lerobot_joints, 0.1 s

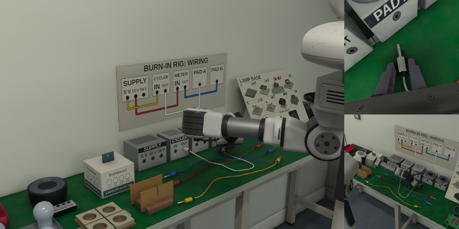R joints -27 90 106 107 131 51 -64, 787 -281 16, 53 -35 -77, -55 -83 0, 25. Torso joints 615. Base. Camera -127 924 637, 68 -67 -29, -70 -72 0
{"j1.pos": -26.9, "j2.pos": 90.0, "j3.pos": 106.1, "j4.pos": 106.6, "j5.pos": 131.2, "j6.pos": 51.4, "j7.pos": -63.9, "grip.pos": 23, "t1.pos": 615.4, "forward.pos": 0.0, "left.pos": 0.0, "turn_left.pos": 0.0}

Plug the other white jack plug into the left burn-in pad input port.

{"j1.pos": -26.8, "j2.pos": 90.0, "j3.pos": 106.0, "j4.pos": 106.5, "j5.pos": 131.2, "j6.pos": 51.5, "j7.pos": -63.9, "grip.pos": 0, "t1.pos": 615.2, "forward.pos": 0.0, "left.pos": 0.2, "turn_left.pos": 0.0}
